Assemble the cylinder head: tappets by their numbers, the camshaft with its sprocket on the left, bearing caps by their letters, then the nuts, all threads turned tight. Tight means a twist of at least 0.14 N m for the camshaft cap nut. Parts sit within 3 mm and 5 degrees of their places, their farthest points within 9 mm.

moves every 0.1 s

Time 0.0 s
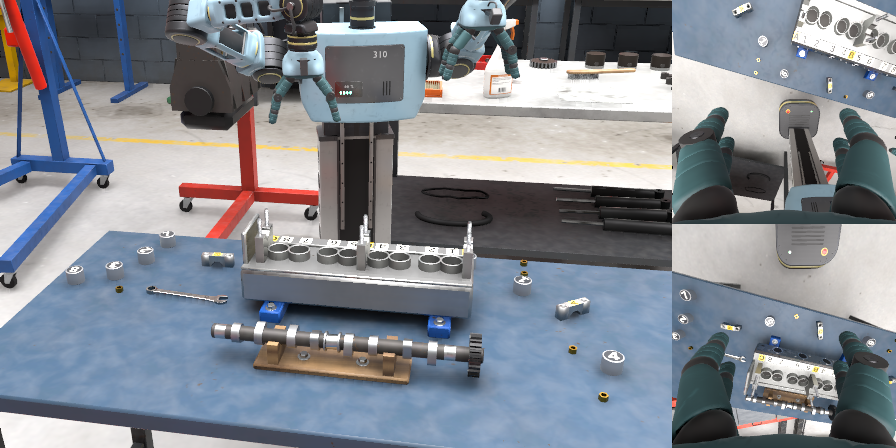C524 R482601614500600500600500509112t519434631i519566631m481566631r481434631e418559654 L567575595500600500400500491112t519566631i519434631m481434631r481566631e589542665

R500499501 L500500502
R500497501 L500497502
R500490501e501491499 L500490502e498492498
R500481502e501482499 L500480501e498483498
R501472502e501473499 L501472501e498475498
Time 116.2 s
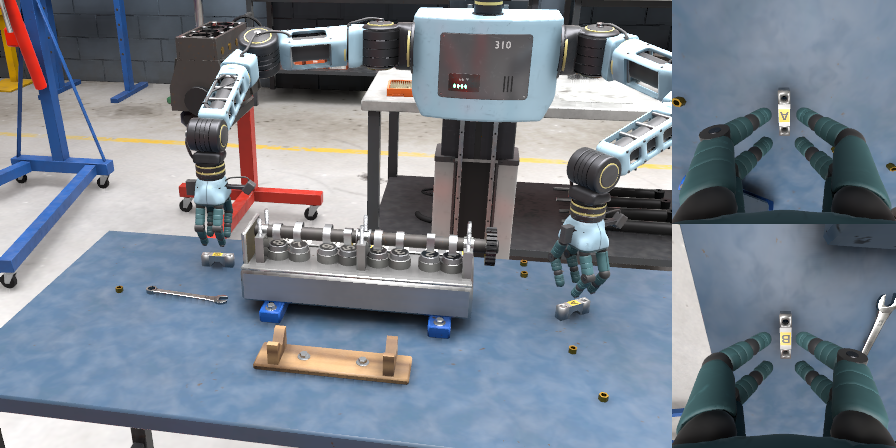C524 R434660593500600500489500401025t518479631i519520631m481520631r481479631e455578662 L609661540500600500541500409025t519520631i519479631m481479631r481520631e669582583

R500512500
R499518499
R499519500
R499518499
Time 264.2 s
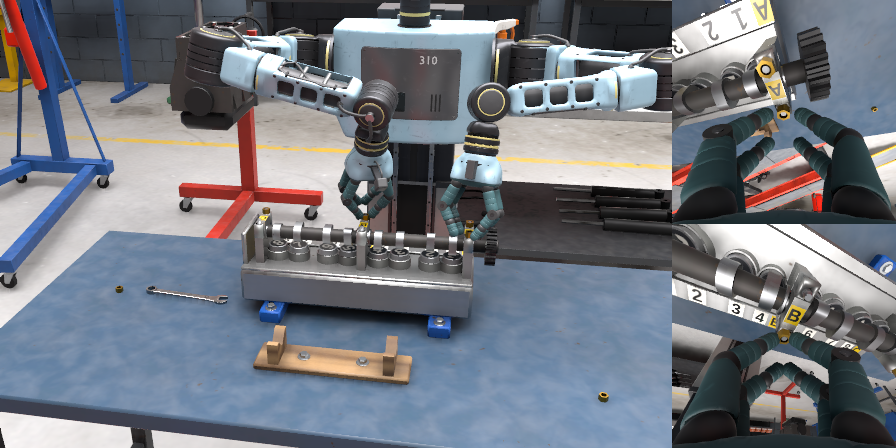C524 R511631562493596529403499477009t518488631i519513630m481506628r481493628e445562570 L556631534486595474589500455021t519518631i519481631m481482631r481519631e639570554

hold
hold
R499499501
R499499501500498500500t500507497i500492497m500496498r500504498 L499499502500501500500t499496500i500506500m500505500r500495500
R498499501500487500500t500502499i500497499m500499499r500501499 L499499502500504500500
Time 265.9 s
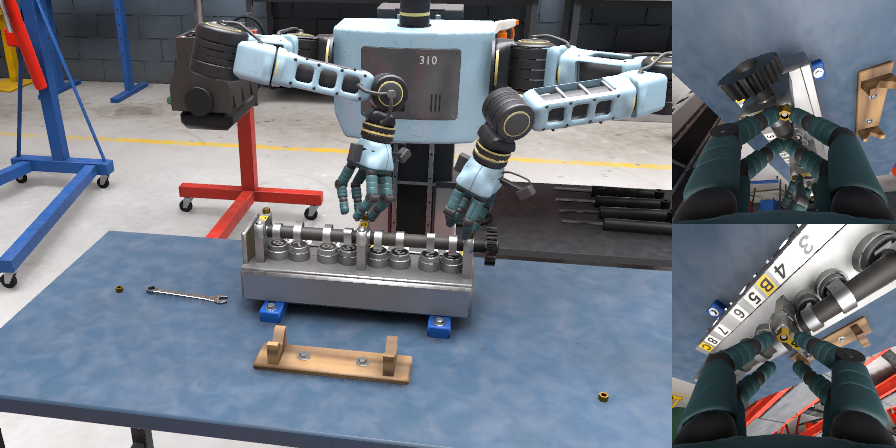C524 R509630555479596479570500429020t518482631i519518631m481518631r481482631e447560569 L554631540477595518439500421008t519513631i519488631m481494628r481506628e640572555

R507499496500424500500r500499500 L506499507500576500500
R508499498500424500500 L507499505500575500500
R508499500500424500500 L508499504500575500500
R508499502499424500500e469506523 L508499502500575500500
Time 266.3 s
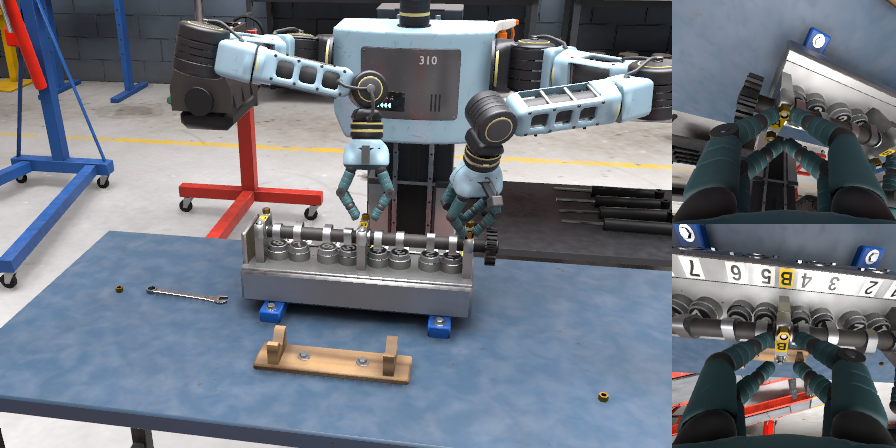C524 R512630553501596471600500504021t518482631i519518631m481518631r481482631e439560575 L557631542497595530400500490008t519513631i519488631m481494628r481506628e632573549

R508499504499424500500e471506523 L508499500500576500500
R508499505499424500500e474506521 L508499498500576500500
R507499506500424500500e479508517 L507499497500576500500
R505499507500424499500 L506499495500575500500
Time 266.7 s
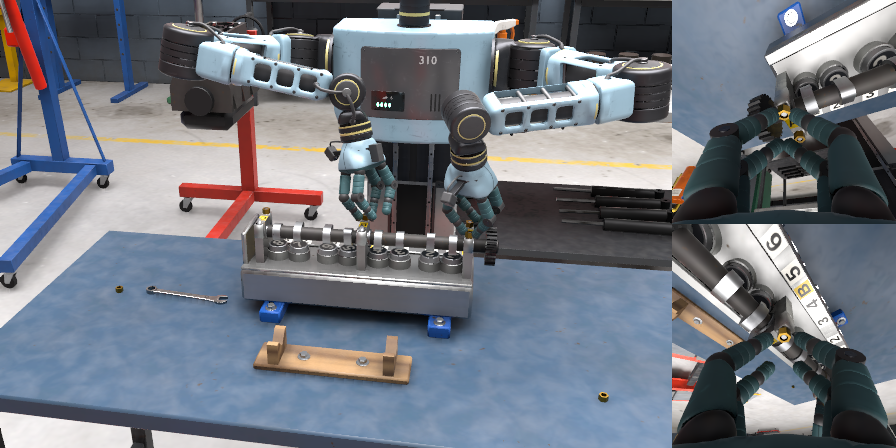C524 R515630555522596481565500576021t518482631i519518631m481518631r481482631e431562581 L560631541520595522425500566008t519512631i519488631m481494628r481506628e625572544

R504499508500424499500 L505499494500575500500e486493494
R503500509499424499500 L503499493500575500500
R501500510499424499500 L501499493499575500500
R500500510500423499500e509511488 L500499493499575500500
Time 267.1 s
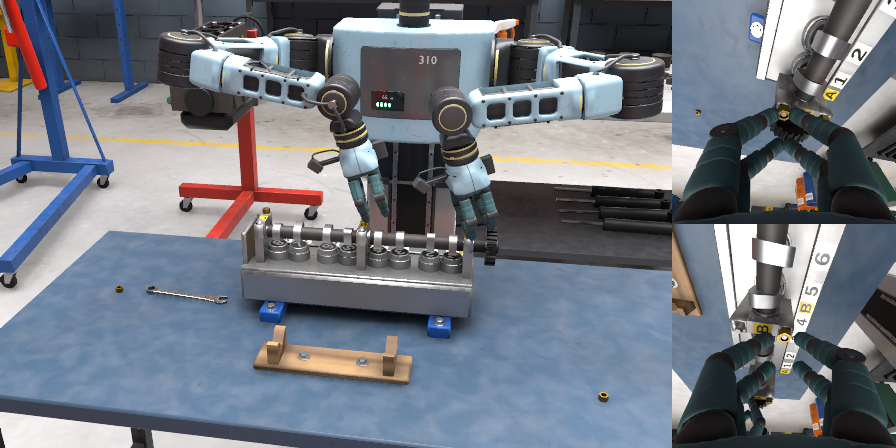C524 R516630558529596503489500599021t518482631i519518631m481518631r481482631e429566582 L561631538530596501497500600008t519512631i519488631m481494628r481506628e621570543

R498501509500425499500e515508484 L498500493499575500500
R497501508500435499500 L497500493500575500500
R497501506500448499500 L495500494500574500500
R498500505500467500500 L495499496500564499500
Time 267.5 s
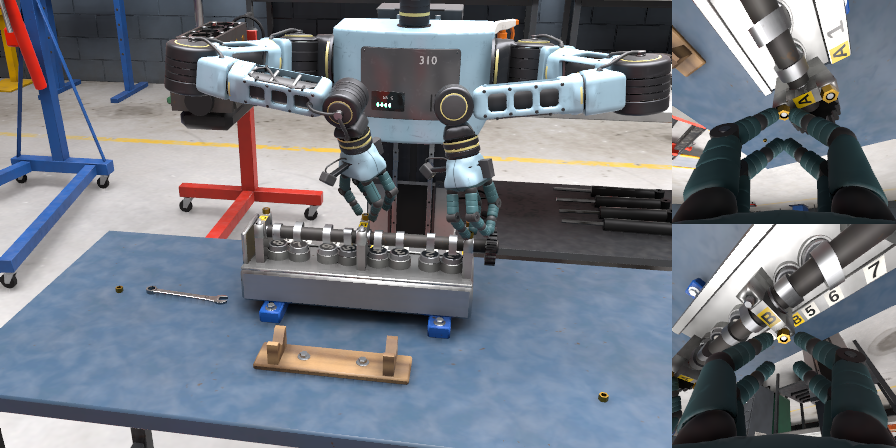C524 R515631560522595520433500574021t518482631i519518631m481518631r481482631e433568578 L561631535523596482563500578008t519512631i519488631m481494628r481506628e624569544

R499500503500482500500 L495499497499551499500e516495508
R499500501 L497499499499533500500
hold
L499499501
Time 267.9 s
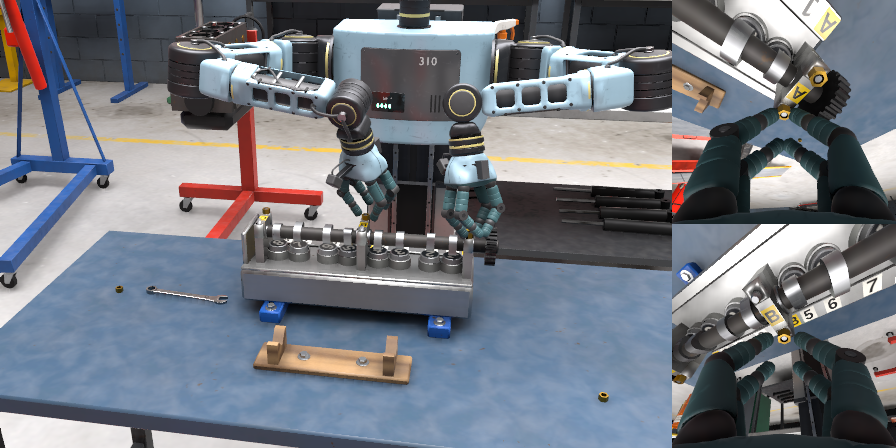C524 R515631561519595524422500562021t518482631i519518631m481518631r481482631e434569576 L559631534512595472591500541008t519512631i519488631m481494628r481506628e628568546

hold
hold
hold
R500500501500504500500t500505500i500496500m500496500r500504500 L501499502500487500500t500496499i500506498m500503499r500497499
R500500501500508500500 L502499503500473500500t500501500i500501500m500499500r500499500
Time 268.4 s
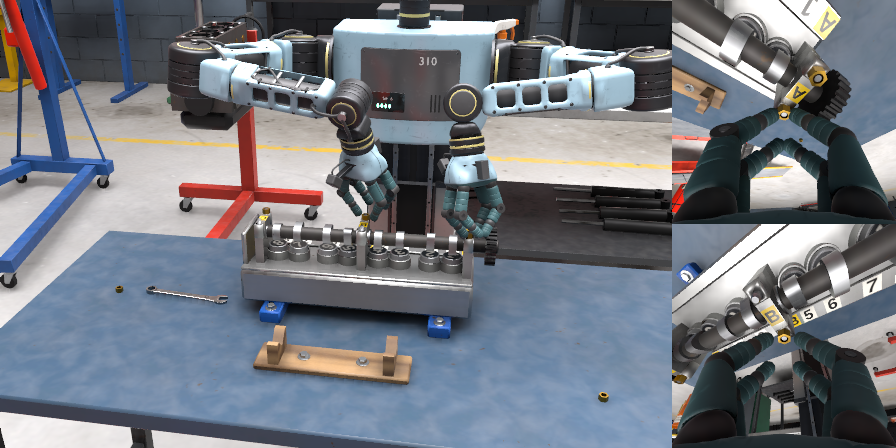C524 R515631561519595524422500563019t518482631i519518631m481518631r481482631e434569576 L559631534512595473591500542009t519512631i519488631m481494628r481506628e628568546

R501500500500518500500t500505500i500496500m500496500 L504498505501454500500t500502500i500498500m500498500r500502500
R502500499499529500500t500503500i500496500m500496500r500504500e492494508 L504498506501440500500t500504500i500496500m500496500r500504500
R503500496499545500500t500502499i500498499m500498499r500502499 L504498508500430500500t500504500i500495500m500496500r500505500
R503499495500557500500t500505498i500494498m500494498r500506498 L503498509500426499500m500496500
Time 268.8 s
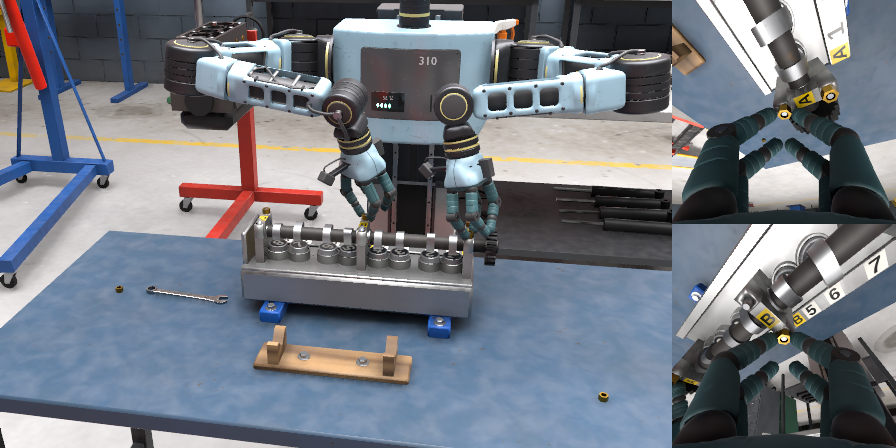C524 R515631560524596517442500581012t518486631i519514631m481513631r481487631e432568579 L561631535525596485554500584016t519516631i519484631m481490629r481510629e623569544

R502499494500566500500t500508497i500489496m500490496r500510496 L502499510500424499500m500495501r500505501
R501499493500570500500t501508497i500488495m500490496r500510496e492489511 L500499510500424499500t500501500m500495502r500505502
R498499493500572500500t501510496i500487495m500492497r500508497e495487508 L499499509500424500500m500495502r500505502e502504502
R495499492500572500500t502510496m500494498e500486504 L496500509500424500500m500496502r500505502e509503502
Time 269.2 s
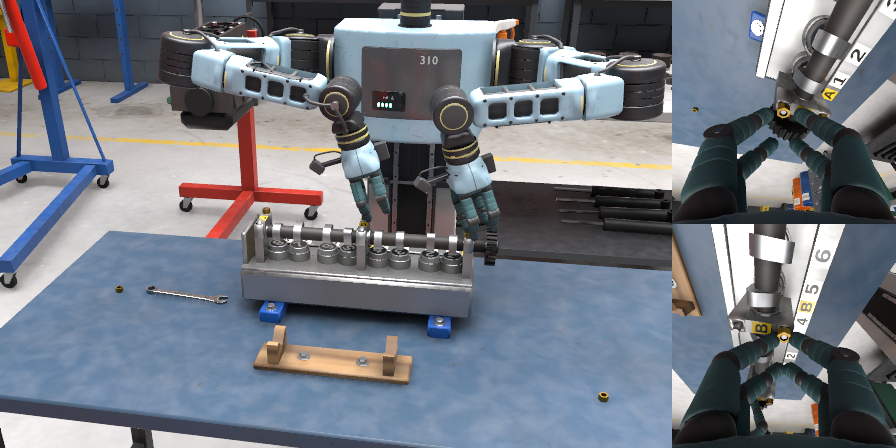C524 R517631558529596500501500600009t517488631i519513630m481506628r481493628e429565582 L562630538529596505484500599020t519518631i519482631m481486630r481514630e621571543

R495499494500572499500e505488498 L494499508500424500500m500497501e512503505
R494499495500572500500i500487495e511489491 L493499507500424499500e515504508
R493499496500573500500e517491486 L493499506500424499500m500498500e519503510
R493499497499573500500e523491481 L492499504500424500500r500501500
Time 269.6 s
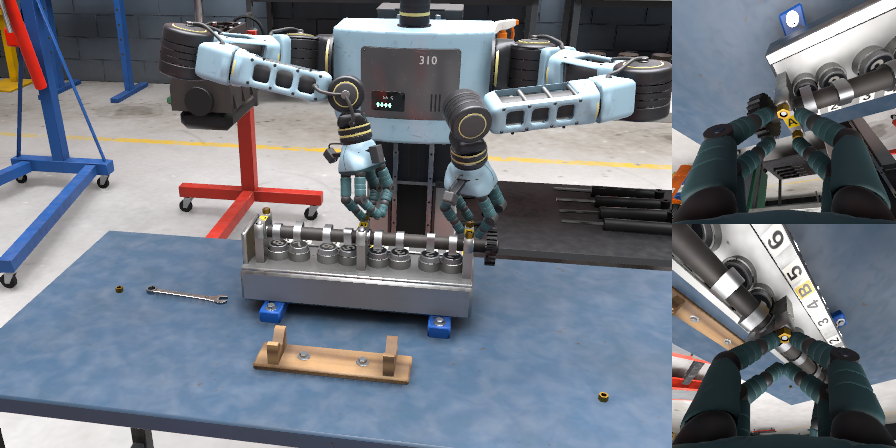C524 R515631554519596478577500563008t518489630i519513631m481506628r481493628e431561581 L559630541514595526412500547020t519518631i519482631m481482631r481518631e625572545

R492499499499573500500e527492479 L491499503500424500500
R491499500499572500500e529492479 L491499501500424500500
R491499502500572500500 L492499499501424500500
R492499503500572500500 L493499497501424500500
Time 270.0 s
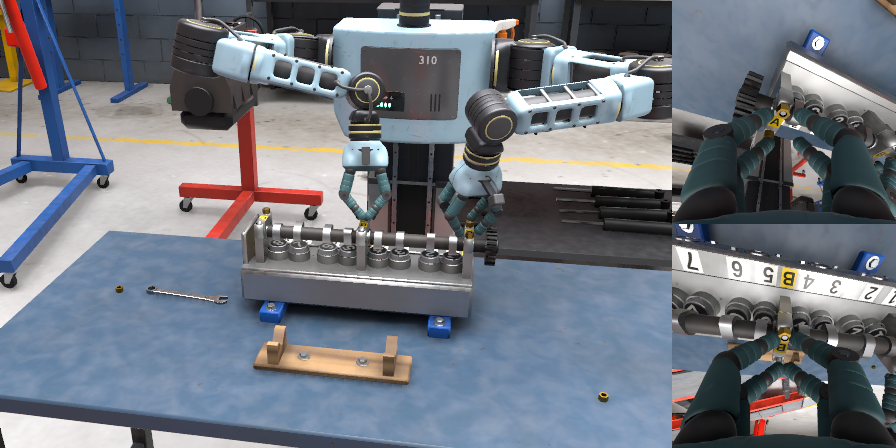C524 R511631553498596471599500490008t518489630i519513631m481506628r481493628e439559575 L556631541490596528406500467020t519518631i519482631m481482631r481519631e634572550

R493499505500572501500 L494499496501424501500
R493499506500572501500e526502484 L494499495500424501500
R495499508500572501500e522501487 L495499494500424501500
R496499508499572500500 L497499493500424500500
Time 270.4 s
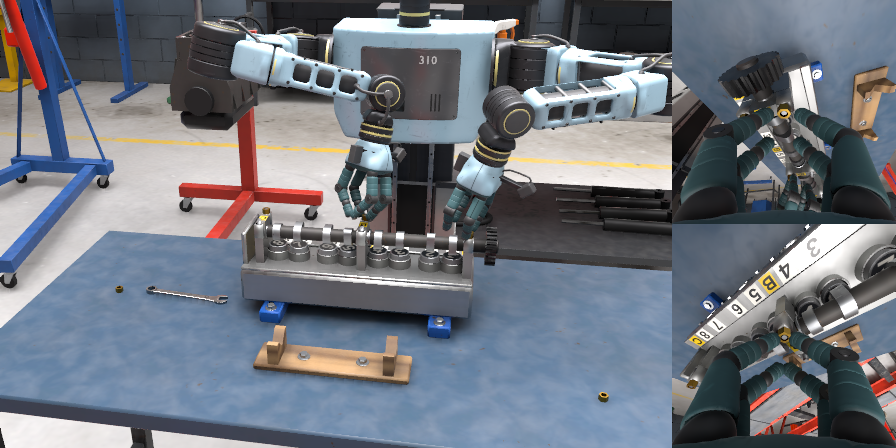C524 R509631555477596482564500423008t518489630i519513631m481506628r481493628e447559569 L554630539473596511461500408020t519518631i519482631m481481631r481519631e641572556

R497499509499573500500 L499499493501424500500e507495507
R499499509499571500500 L501500493501424501500e502493503
R500500508500562500500 L502500493500424501500
R501500506500549500500 L504501494500426501500
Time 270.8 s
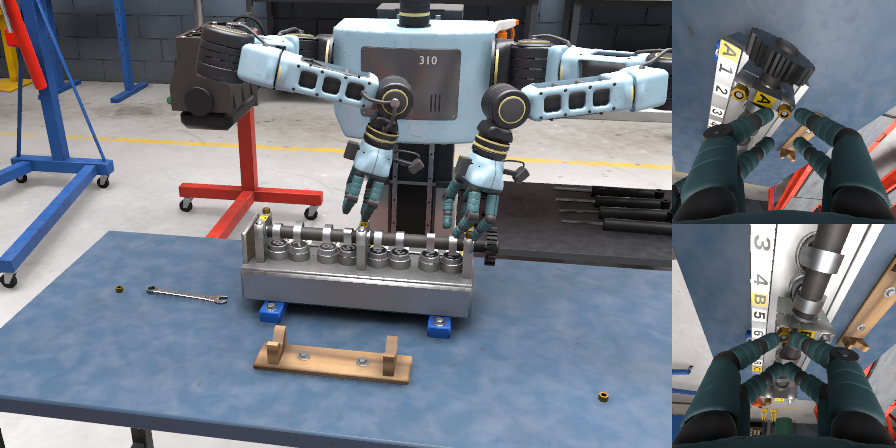C524 R508631558471596502493500400008t518488631i519513631m481506628r481493628e450561567 L554631536473596488541500409020t519518631i519482631m481481631r481519631e643571557

R501500504500531500500 L504501495500435501500
R501500502500517500500 L504500496500448501500
R501500501 L503500498500466500500
hold
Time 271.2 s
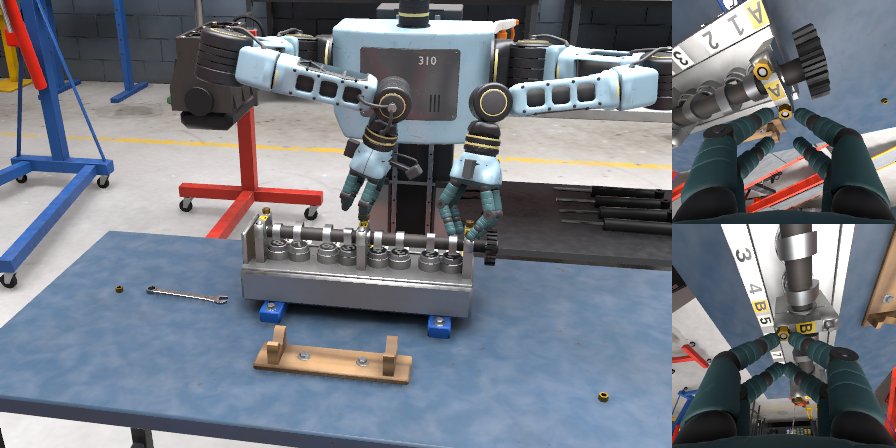C524 R508631559472595510466500406008t518488631i519512630m481506628r481493628e450562567 L555631534485595474586500449020t519518631i519482631m481481631r481519631e639570554

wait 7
L501500500
hold
hold
L501500501
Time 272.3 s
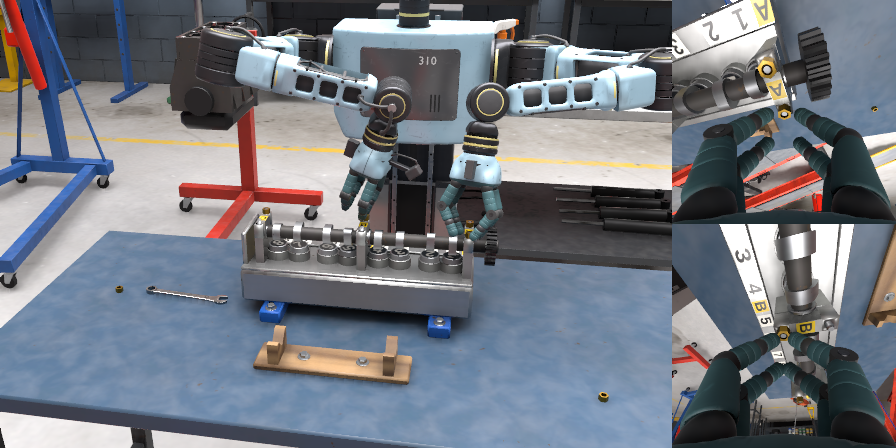C524 R508631559472595510465500406007t518488631i519512630m481506628r481493628e450562567 L556631534487596474589500455020t519518631i519482631m481481631r481519631e639570553

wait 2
R501500499500488500500t500504499i501494498m500497499r500503499 L500500501500503500500t500495500i500506500m500505500r500494500
R501500497500475501500t500499500i500500499m500501500r500501500 L500500501500508500500
R502499495500458504500t500498500i500502500m500502500r500498500e509492497 L499500502500519500500t500495500i500506500m500505500
R502498495500445507500t500496500i500504500m500504500r500496500 L498499503500531500500t500499499i500503499m500501499r500498499
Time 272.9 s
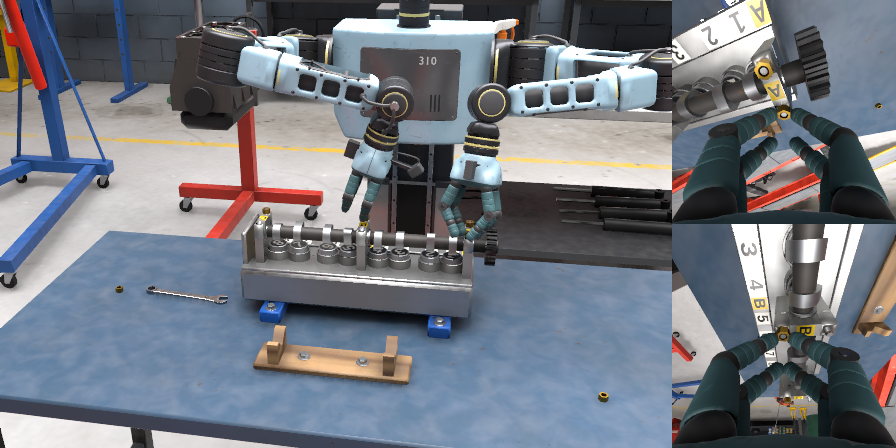C524 R508631558469595504485500401011t517486631i519513630m481507629r481493629e451561567 L555631534485596475586500448012t519514631i519486632m481486631r481514631e639570554

R503497495499436509500t500496500i500504500m500504500r500495500 L497499505500547500500t500496498i500507497m500506498r500494497
R503498495498433509500 L496499507500560501500t500493497i500512495m500510496r500489496e511502511
R504498495497432507500m500506501r500495501 L496499508499569501500t500492497i500515494m500512496r500488495e509502509
R504499496497432504500t501499500i500502501m500506502r500495502 L497499509499573501500e504503504
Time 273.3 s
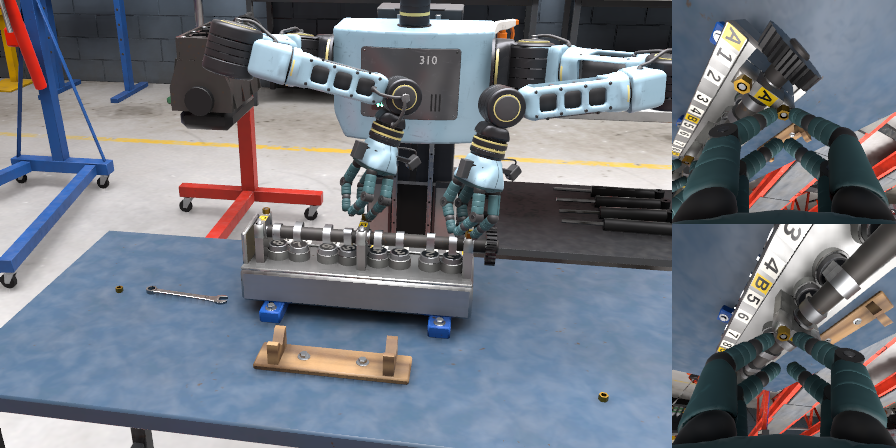C524 R509630555467592479552500415018t518483631i519517630m481511629r481488629e454558567 L554631535474596487544500410010t519512630i519486632m481493628r481506628e643571557

R505499498498432502500t501499500m500506502r500495502 L500499510499575500500m500505498e498503498
R507500499499432501500r500496502 L504500511500576500500t500493498m500506498e493502493
R509501500500432501500m500503501r500497501e460499524 L508500510500576500500
R510502500500433501500e457501528 L512500508500577500500t500494498r500494497
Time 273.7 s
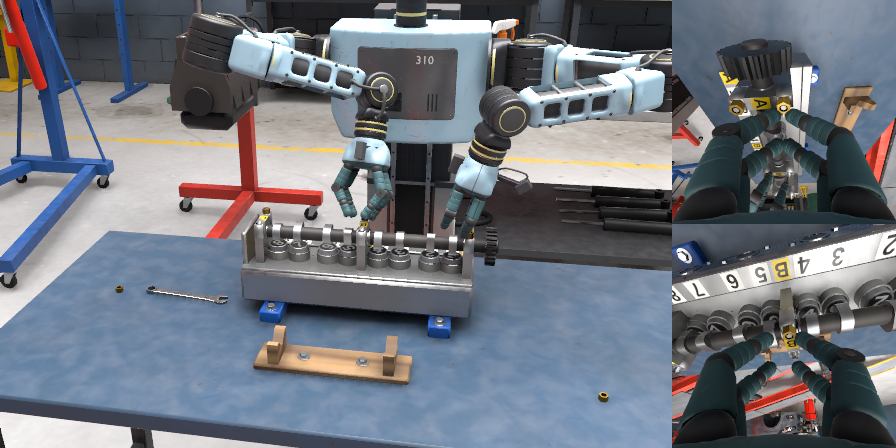C524 R510630554489591460596499472022t518482631i519519632m481517631r481483631e445556572 L552631539472596510465500406003t518509629i519490631m481493629r481506628e641572556

R510502500500442501500i500499499e460501527 L513500505500577500500r500494498
R507502500500453500500 L512501503500576500500t501495498i500510496m500504498r500495499
R504501500500470500500m500501500 L511502502500576499500i500508497r500496499
L511502500500576500500m500503499
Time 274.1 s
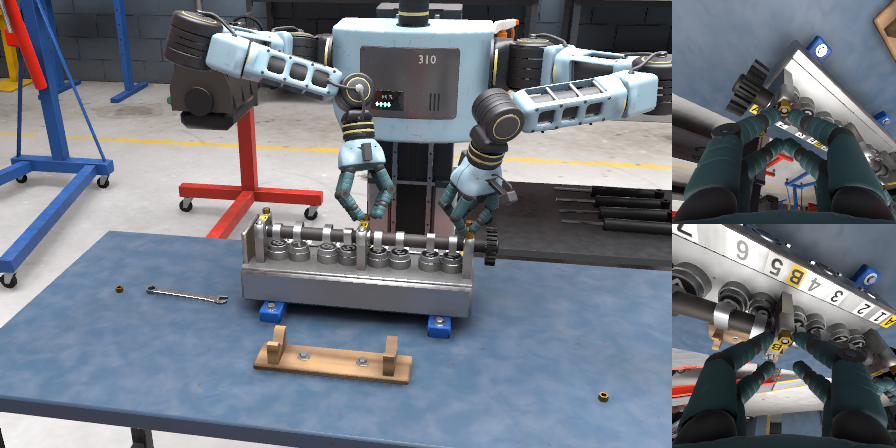C524 R513631554511591461596500528021t518482631i519518631m481518631r481482631e434557579 L556631542488595527408500462006t518511630i519489631m481493629r481506629e635572550

L511501498500576500500t501495498i500508497m500502499r500497499
L511501496500576500500i500507497r500498499
L509501494499576499500m500501499e474497486
L508501493499576499500i500506497r500499499e478496489
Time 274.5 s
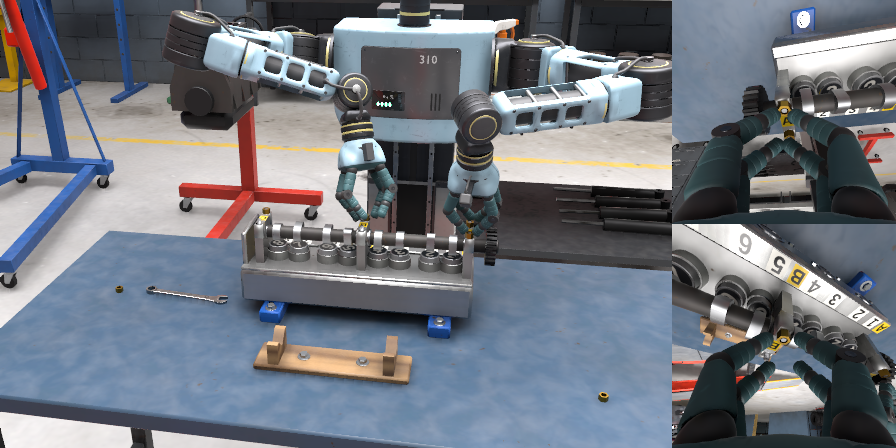C524 R513631554513591461594500533021t518482631i519518631m481518631r481482631e434557580 L559631542509595529405499532006t518511630i519489631m481493629r481506629e627572545

L505501492499575499500i499507497m500502499r500498499e481495491
L504501491500575500500i499509497m500504499r500497499e486495494
L501500490500576500500t500492497i499511495m500506497r500494497e490493496
L499500491499574499500i499512495m500507497r500493497
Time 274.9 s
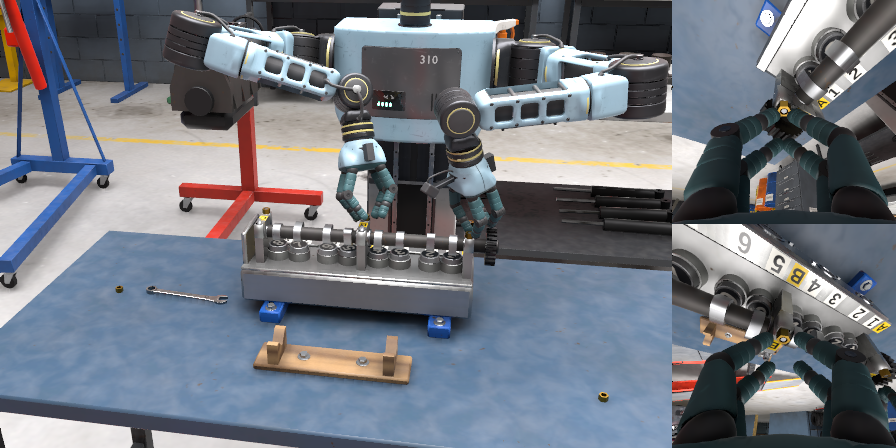C524 R513631554513591461594500533021t518482631i519518631m481518631r481482631e434557580 L562631539527596510468499595006t518511630i519489631m481493629r481506629e622571543

L497500492499565499500i499512495
L496500495499552499500i499511496m500506498r500494498
L496500497500533500500
Lt501494497i499510496m500505498r500496498
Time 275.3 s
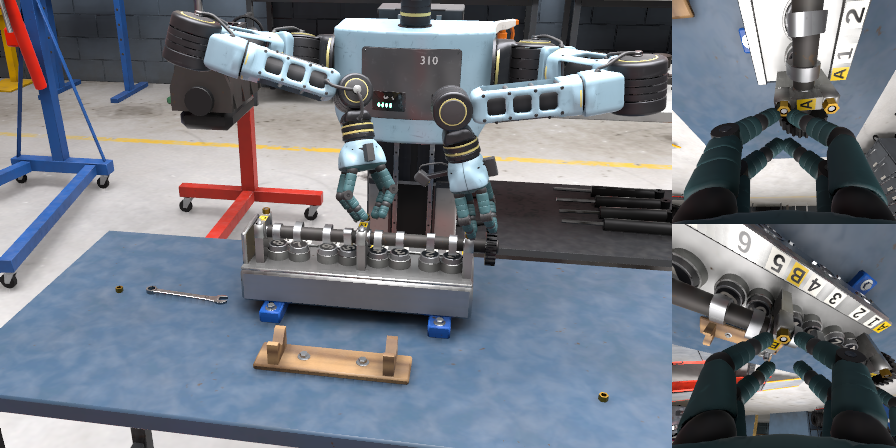C524 R513631554513591461595500533021t518482631i519518631m481518631r481482631e433557580 L562631536529595492529500596006t518510630i519488631m481493629r481505629e622569543

L497500501500507500500t501494498i499509497m500504498
Lt501495498i499508497m500502498r500498498
Li499508497m500502499
Li499508497
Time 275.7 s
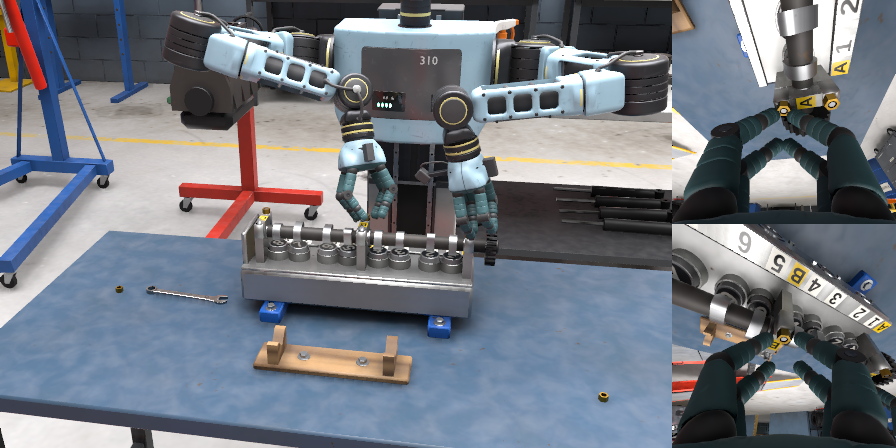C524 R513631554513591461595500533021t518482631i519518631m481518631r481482631e433557580 L562631536528595490535499594006t518510630i519488631m481493629r481506628e622569544

Lt501493497i499510496m500505498r500495498
Lt501492497i498512495m500507497r500494497
Li498512495r500493497
R498500501 Li498512495
Li498512495
Li498511496m500505498r500495498
Lt501494498i498511496
Li498510496m500504498r500496498
Li498510496
Lt500495498i498509497m500503499r500497499
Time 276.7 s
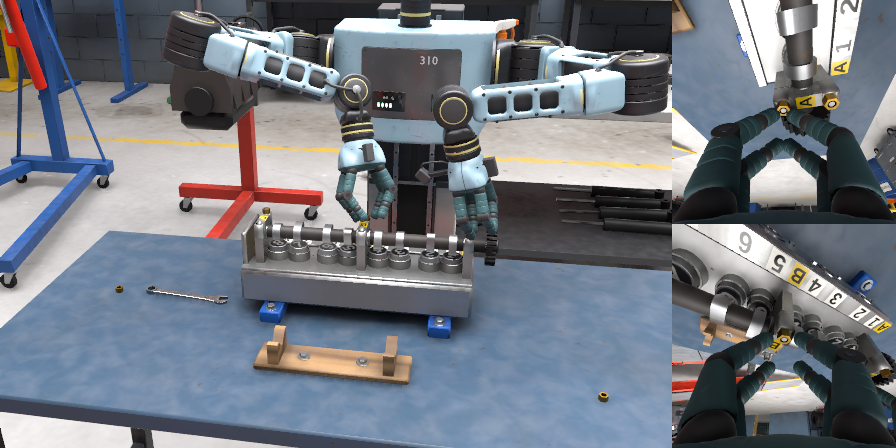C524 R513631554513591461595500533021t518482631i519518631m481518631r481482631e433557580 L562631536528595490535499594006t519510630i519488631m481493629r481506628e622569544

Li498508497m500502499
R499499502500495500500t500505500i500496500m500495500r500505500 L497501503499495500500t500497499i499505499m500501500r500499500
R500499503500483500500 L497501504499485499500t500499500i500501500m500501500
R501499504500473500500t500505500i500496500m500495500 L497500505499471498500t500502500i500498500m500499500r500501500
R501500504500471499500t500505500i500496500m500495500r500505500 L496499507500455495500t501504500i500497500m500497500r500504500e484497494
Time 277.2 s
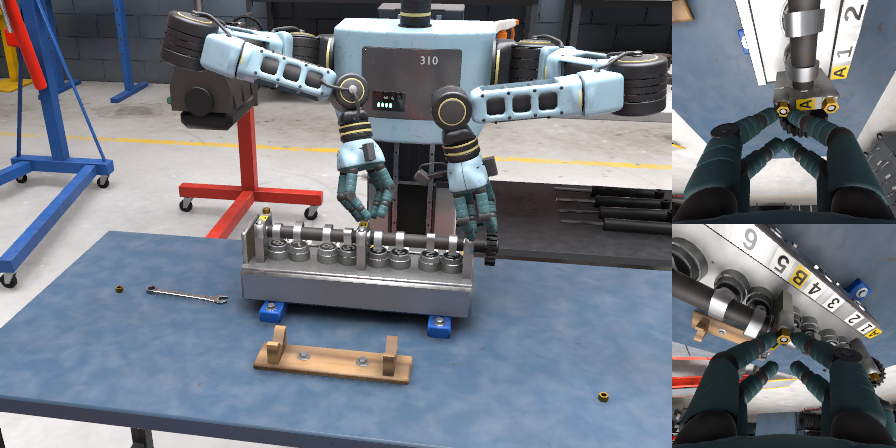C524 R514631554518591464589500545013t518486631i519515631m481514631r481486631e431558582 L562631536530595493524500597009t518511631i519486632m481492629r481507629e621569543

R500500503500476499500t500501500i500496500m500495500r500504500 L496498507500442492500t501506500i500494499m500494500r500507500e482491494
Rt500501500i500500501m500498500r500501500 L496497507501435491500t501506500m500492501r500509501e484492495
Rt500512494i500482492m500483492r500516492 L497497507502432492500i500497499m500493501e493497498
Rt500524486i500464477m500467477r500533478 L497498506503432494500m500495502r500506502e504503501
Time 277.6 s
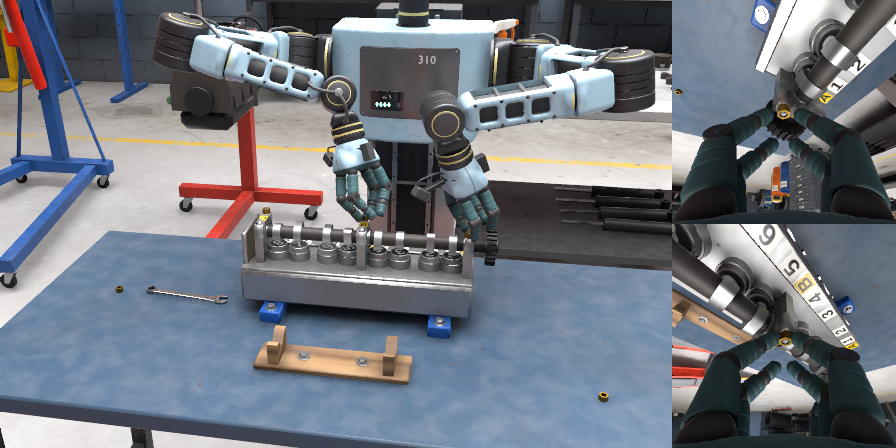C524 R514631555526591468578500562010t518489631i519514632m481509630r481491630e428558585 L561630539535592516460500592021t519518631i519481631m481485630r481514630e617568542

R502500501499499500500t500528482i500458468m500463470r500537470 L496499506502432497500m500496501e512505504
Rt500524485i500462472m500469476r500531476 L495500505501432498500e522504508
Rt500524486 L495500504501432499500
R501500501500500500500i500461472 L495502503500431500500r500501500
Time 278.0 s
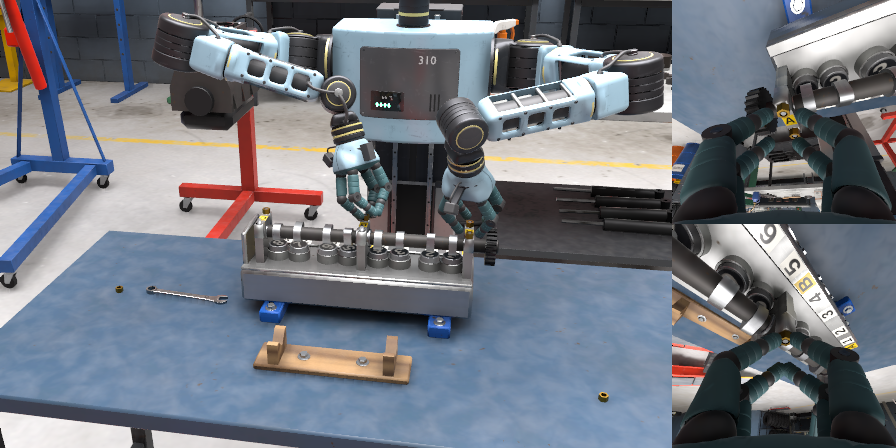C524 R514631555526591468578500563006t519490629i519513631m481505628r481495628e428558585 L559630541517591537409500540022t519519631i519481631m481482631r481518631e622569543

L495503501500435500500
L496502501500445500500
L497501500501459500500
L498500501501475501500
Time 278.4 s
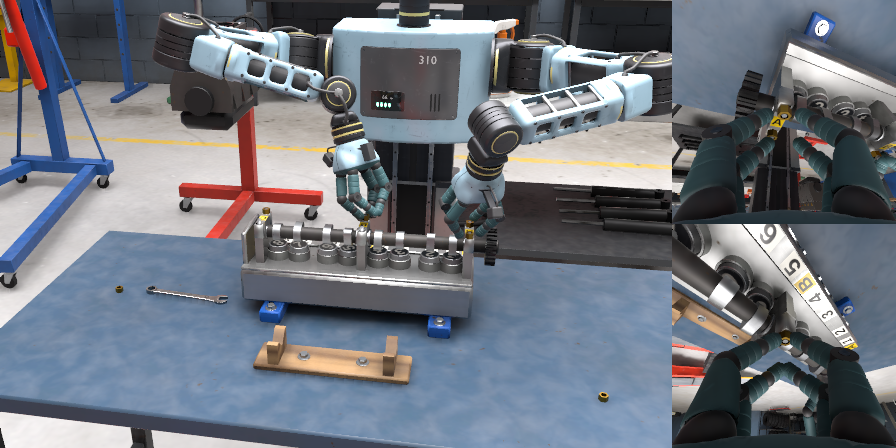C524 R514631555526591468578500563006t519490629i519513631m481505628r481495628e428558586 L557631541491591540402500478022t519519631i519481631m481482631r481518631e631570548

hold
L500500501
hold
hold
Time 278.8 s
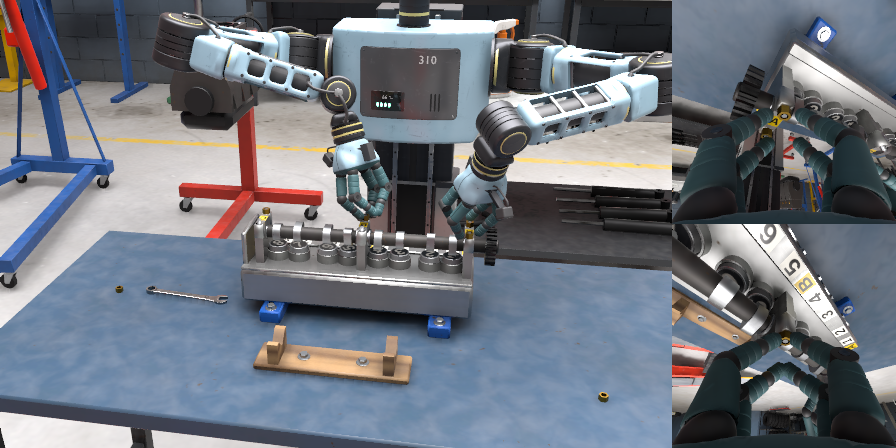C524 R514631555526591468578500563006t519490629i519513631m481505628r481495628e428558586 L556631541486591540405500468022t519519631i519481631m481482631r481518631e633571550

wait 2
Rt500515493i500474486m500480488r500520488 Lt500496500i500504500m500504500r500495500
Rt500503499i500495498m500496498r500504498
Rt500498500i500502500m500502500r500498500 Li500504500m500504500
Rt500496500i500504500m500504500r500496500 Lt500496500i500504500m500504500r500495500
R501500501t500496500i500505500m500504500r500496500 Lt500496500i500504500m500504500r500495500
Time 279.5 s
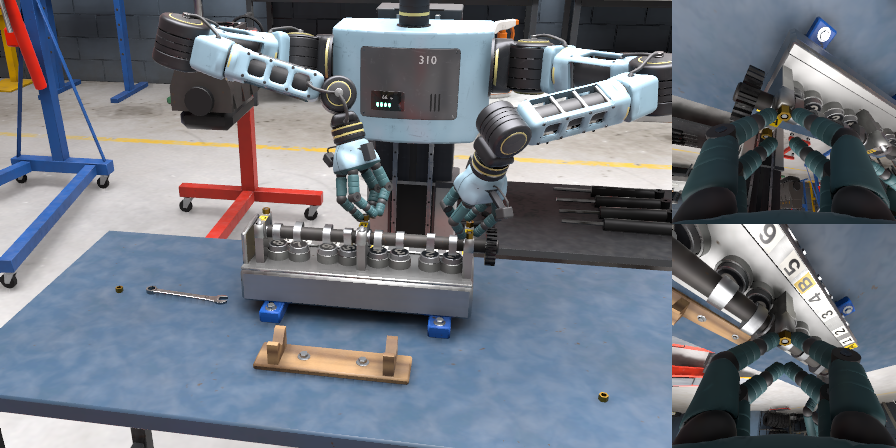C524 R514631555526591468578500563012t519488630i519515631m481507629r481492629e428558585 L556631541486591540405500468014t519515631i519485631m481486631r481513631e633571550

Lt500501500i500504500m500504500
Ri500502500m500505500r500496500 Lt500496499i500507498m500506498r500494498
Rt500498500m500506501r500494501 Lt500481490i500529483m500527484r500473483
Rt500497501m500507502r500494502 Lt500468479i500543465m500540466r500460465
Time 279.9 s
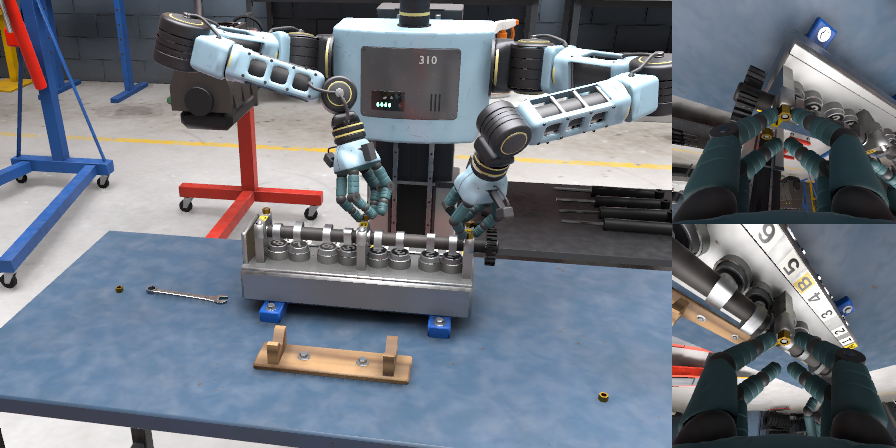C524 R514631555526591468578500563018t519485630i519519631m481512629r481488629e428558585 L556631541486591540405500468009t519514631i519488631m481493629r481505629e633571550

Rr500494502 Lt500467477i500544461m500539464r500462463
Rm500504502 L499499501499494500500t499468479m500538466r500463465
R501499501r500497501 L498499500499480500500t499468478i500545458m500539463r500462462
Rt500499500 L498499499499469500500r500461462
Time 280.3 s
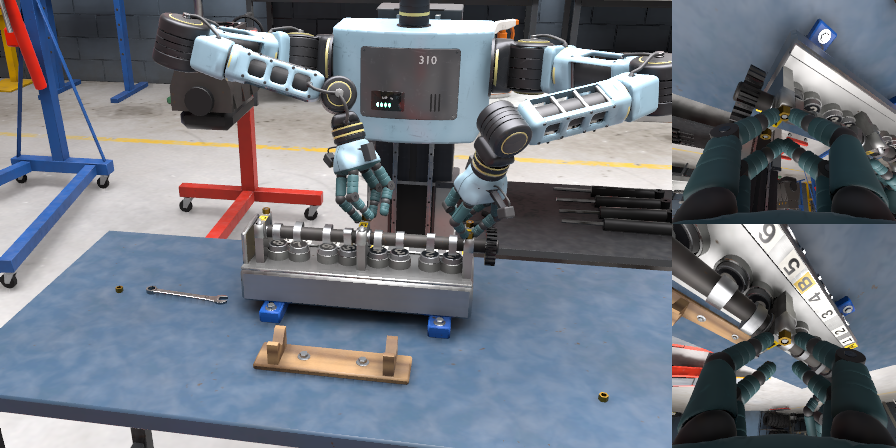C524 R514631555526591468578500563020t519482631i519519631m481517631r481483630e428558585 L556631541486591539406500465006t519511629i519489630m481495628r481504628e634571550

R502499501m500501500 L497499500500467500500t500468478
L497500500500473501500
L498500501500483501500
R500500501
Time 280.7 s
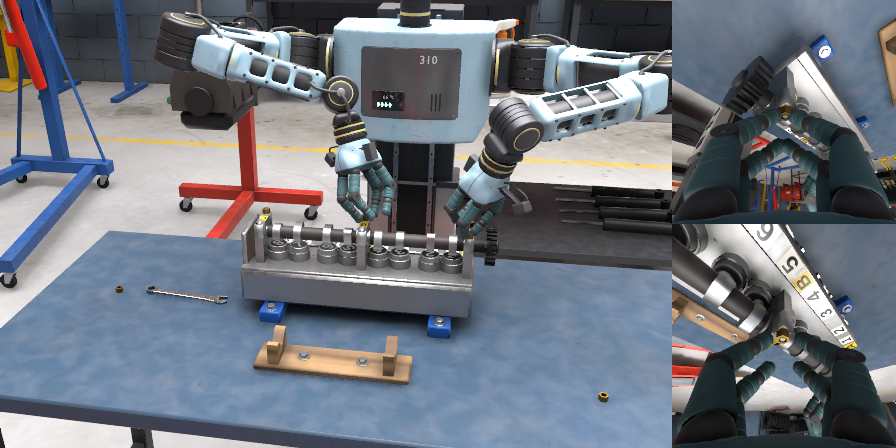C524 R515631555526591468578500563021t519481631i519519631m481518631r481482631e428558585 L556631540474591532423500436006t517512630i519490629m481495628r481504628e639571554

Lt502467477i500543460
hold
hold
hold
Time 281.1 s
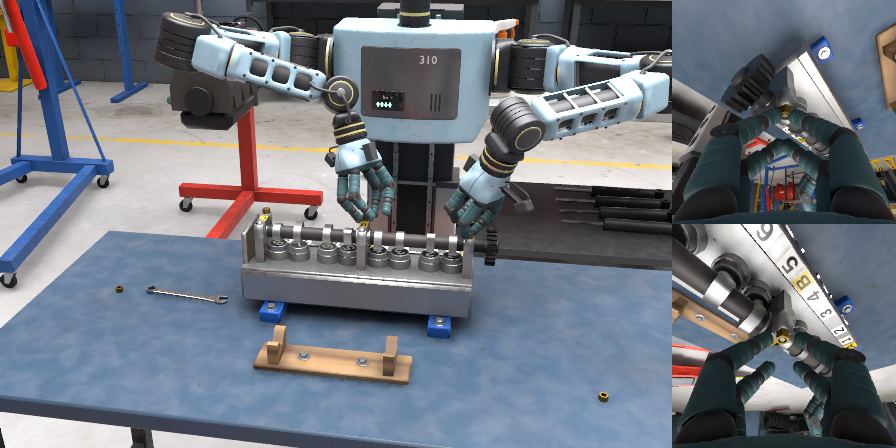C524 R515631555526591468578500563021t519481631i519519631m481518631r481482631e428558585 L555631540473591531425500434005t518512629i519490629m481495628r481504628e639571554

hold
Lt500467477m500539462r500461461
Li499544459
hold
R500500500
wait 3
